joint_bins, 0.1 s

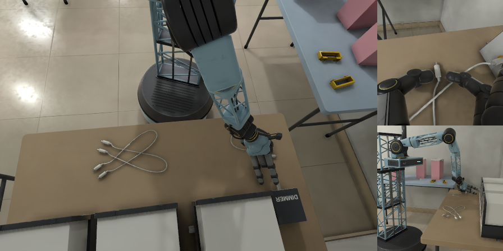R joints -16 74 25 104 -43 -27 60, 548 559 21, 10 74 -66, 99 -2 13, 23, tips 0 -24 157, 30 125 157, 0 22 160, -30 125 157. Torso joints 640. Camera 858 191 883, -38 -2 -92, -22 97 7

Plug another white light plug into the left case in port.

128 129 128 127 128 128 128 38 128 128 128 128 128 128 128 128 128 128 128 128 128
